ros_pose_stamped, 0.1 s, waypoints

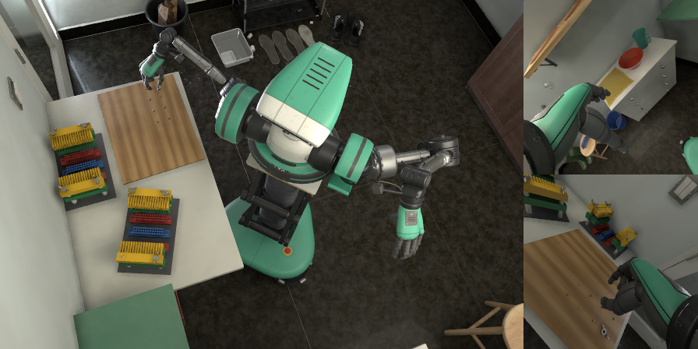R -94 -634 179, 9 7 -99, 90 -43 5, 17, tips 15 24 125, 15 70 125, 6 43 74, -10 40 66, -21 39 59. L 197 401 482, 1 0 -100, -87 -50 -1, 96, tips 15 12 123, 21 -106 124, 4 -106 125, -13 -107 122, -28 -104 102. Base. Camera 758 139 1766, -40 -12 -91, -43 90 7
right_pose: {position: {x: -0.0941, y: -0.6339, z: 0.1788}, orientation: {x: -0.843, y: -0.534, z: -0.056, w: 0.005}}
right_gripper: {position: 0.0172}
right_thumb: {thumb_x: 0.0145, thumb_y: 0.0243, thumb_z: 0.1247}
right_index: {index_x: 0.0152, index_y: 0.0696, index_z: 0.1252}
right_middle: {middle_x: 0.0062, middle_y: 0.0433, middle_z: 0.0737}
right_ring: {ring_x: -0.0096, ring_y: 0.0399, ring_z: 0.0662}
right_little: {little_x: -0.0214, little_y: 0.0393, little_z: 0.0593}
left_pose: {position: {x: 0.1973, y: 0.4012, z: 0.4817}, orientation: {x: -0.865, y: 0.502, z: -0.004, w: 0.001}}
left_gripper: {position: 0.0960}
left_thumb: {thumb_x: 0.0151, thumb_y: 0.0120, thumb_z: 0.1231}
left_index: {index_x: 0.0211, index_y: -0.1057, index_z: 0.1242}
left_middle: {middle_x: 0.0040, middle_y: -0.1062, middle_z: 0.1253}
left_ring: {ring_x: -0.0125, ring_y: -0.1069, ring_z: 0.1215}
left_little: {little_x: -0.0281, little_y: -0.1044, little_z: 0.1022}
base: {forward: 0.0000, left: 0.0000, turn_left: 0.000}

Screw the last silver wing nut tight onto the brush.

right_pose: {position: {x: -0.1516, y: -0.6277, z: 0.1983}, orientation: {x: -0.860, y: -0.510, z: -0.005, w: 0.004}}
right_gripper: {position: 0.0168}
right_thumb: {thumb_x: 0.0138, thumb_y: 0.0248, thumb_z: 0.1239}
right_index: {index_x: 0.0150, index_y: 0.0694, index_z: 0.1252}
right_middle: {middle_x: 0.0061, middle_y: 0.0434, middle_z: 0.0740}
right_ring: {ring_x: -0.0096, ring_y: 0.0400, ring_z: 0.0655}
right_little: {little_x: -0.0210, little_y: 0.0397, little_z: 0.0580}
left_pose: {position: {x: 0.1977, y: 0.4010, z: 0.4813}, orientation: {x: -0.865, y: 0.502, z: -0.004, w: 0.001}}
base: {forward: 0.0000, left: -0.0004, turn_left: 0.000}
